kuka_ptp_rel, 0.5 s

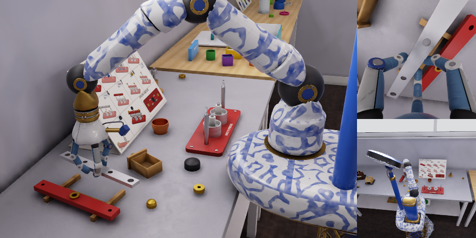R joints -21 44 2 84 0 53 -51, 555 208 73, -1 1 -100, 28 96 1, 30, tips 0 -27 147, 16 13 144, -16 14 144. Torso joints 576. Base. Camera 42 1001 669, 29 -85 -45, -95 -31 -3

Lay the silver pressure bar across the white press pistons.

PTP_REL {A1 2.54, A2 -19.65, A3 -4.68, A4 26.23, A5 2.68, A6 -6.65, A7 10.62}
GRIP(14.7)
